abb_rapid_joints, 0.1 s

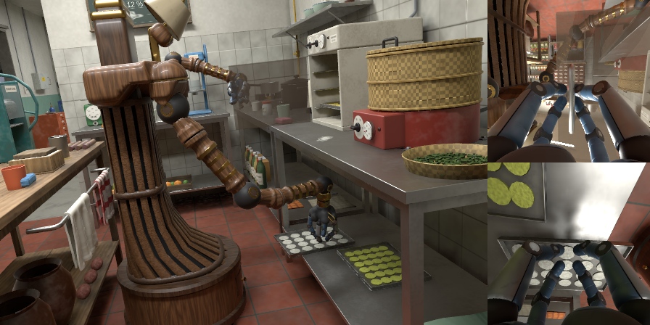R joints 22 31 -54 68 35 -84 -118, 695 -84 80, -2 20 -98, -79 59 14, 30, tips 0 -25 179, 25 0 179, 0 24 179, -25 0 178. L joints 94 121 -100 122 8 77 24, 406 276 770, -22 -92 -31, 74 4 -67, 17, tips 0 18 179, 18 0 179, 0 -18 179, -18 0 178. Torso joints 30. Camera 137 -1750 877, 13 97 -22, 98 -15 -11
T_ROB_R: MoveAbsJ [22.5,30.5,-53.5,67.9,35.3,-83.5,-117.7], vmax, fine, tool0;
T_ROB_R: g_MoveTo 29.6;
T_ROB_R: Set_thumb [0.0,-24.8,178.9];
T_ROB_R: Set_index [24.6,0.4,178.5];
T_ROB_R: Set_middle [0.0,24.5,179.0];
T_ROB_R: Set_ring [-24.7,0.5,178.3];
T_ROB_L: MoveAbsJ [94.3,120.9,-100.3,121.9,8.4,77.3,23.7], vmax, fine, tool0;
T_ROB_L: g_MoveTo 17.2;
T_ROB_L: Set_thumb [0.0,18.5,178.9];
T_ROB_L: Set_index [18.4,0.0,178.8];
T_ROB_L: Set_middle [-0.2,-18.3,178.9];
T_ROB_L: Set_ring [-18.2,0.1,178.4];
Set_torso [29.9];

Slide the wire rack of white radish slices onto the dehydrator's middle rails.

T_ROB_R: MoveAbsJ [22.1,30.5,-53.4,67.2,35.2,-82.7,-117.4], vmax, fine, tool0;
T_ROB_R: Set_thumb [0.0,-24.7,178.8];
T_ROB_R: Set_index [25.0,0.3,178.4];
T_ROB_R: Set_middle [0.0,24.7,179.1];
T_ROB_R: Set_ring [-24.7,0.0,179.1];
T_ROB_L: g_MoveTo 17.0;
T_ROB_L: Set_thumb [0.0,17.5,178.0];
T_ROB_L: Set_index [18.4,0.0,179.2];
T_ROB_L: Set_middle [-0.2,-18.6,179.0];
T_ROB_L: Set_ring [-18.5,0.2,178.5];
